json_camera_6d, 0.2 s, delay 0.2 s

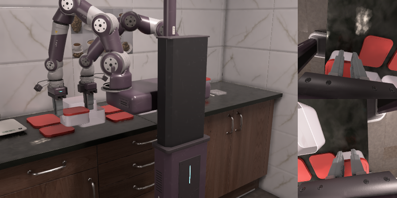R -290 37 1545, 1 97 25, 61 19 -77, 20. L -412 60 1457, 1 96 27, -61 -21 77, 20. Base. Camera 1411, 0 -97 -25
{"right": {"position": [-0.290, 0.037, 1.545], "rotation": [0.792, -0.163, 0.588, 0.610, 0.193, -0.768], "gripper": 0.020}, "left": {"position": [-0.412, 0.060, 1.457], "rotation": [-0.796, 0.175, -0.579, -0.605, -0.210, 0.768], "gripper": 0.020}, "base": [0.000, 0.000, 0.000]}

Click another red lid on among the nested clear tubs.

{"right": {"position": [-0.235, -0.010, 1.611], "rotation": [0.787, -0.141, 0.600, 0.617, 0.193, -0.763], "gripper": 0.020}, "left": {"position": [-0.343, 0.016, 1.532], "rotation": [-0.793, 0.213, -0.571, -0.607, -0.200, 0.769], "gripper": 0.020}, "base": [0.000, 0.000, 0.000]}
